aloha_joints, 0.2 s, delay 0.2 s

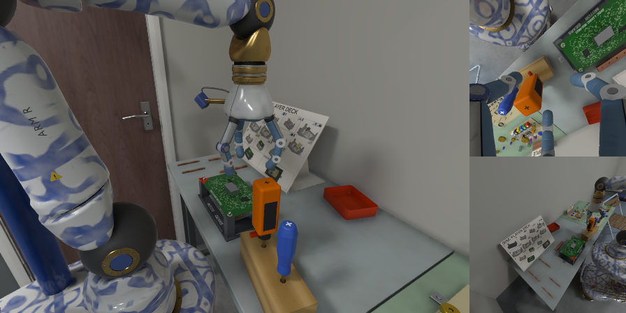R joints 11 -20 4 117 2 83 -16, 306 -20 249, 0 1 -100, 99 15 0, 76, tips 0 -49 147, 38 22 147, -38 22 147. Torso joints 466. Base. Camera 38 -328 437, 56 73 -40, 79 -61 0
[0.195, -0.346, 0.074, 2.043, 0.035, 1.441, -0.278, 0.53, 0.000, -0.049, 0.147, 0.038, 0.022, 0.147, -0.038, 0.022, 0.147, 0.466, 0.000, 0.000, 0.000]

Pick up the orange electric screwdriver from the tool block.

[0.306, -0.327, 0.024, 1.973, 0.018, 1.494, -0.062, 0.54, 0.000, -0.046, 0.147, 0.040, 0.023, 0.147, -0.040, 0.023, 0.147, 0.466, 0.000, 0.000, 0.000]
